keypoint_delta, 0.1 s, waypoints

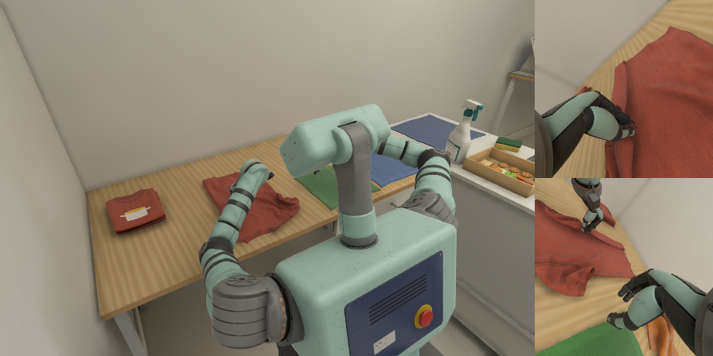R 135 626 1000, -8 100 4, -89 -9 44, 31, tips 13 18 104, 18 61 105, 3 61 105. L -128 699 903, 0 100 1, 78 0 -63, 0, tips 12 -32 105, 18 -42 105, 4 -41 106. Base. Camera 1523, -2 55 84, 100 4 0

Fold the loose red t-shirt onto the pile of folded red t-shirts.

R500500501497500502505501497t500500500i500501500m500501500 L525500502499500489501500503t506464479i496525485m501514491 B500500500
